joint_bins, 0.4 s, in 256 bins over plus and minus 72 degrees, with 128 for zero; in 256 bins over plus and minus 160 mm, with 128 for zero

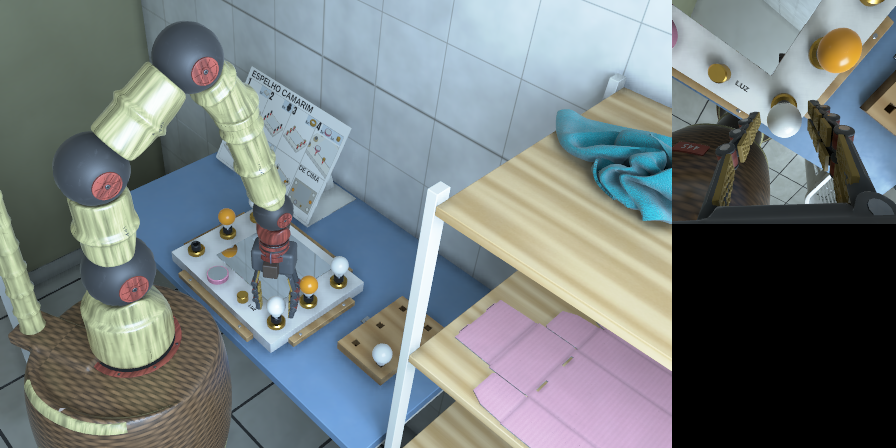R joints 28 -2 44 121 -1 16 138, 325 -158 101, 0 -1 -100, 26 -97 1, 64. Torso joints 294. Base. Camera -645 -665 1307, 70 27 -66, 40 -92 5

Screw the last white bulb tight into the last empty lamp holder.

128 124 124 131 128 133 116 124 128 128 128 128
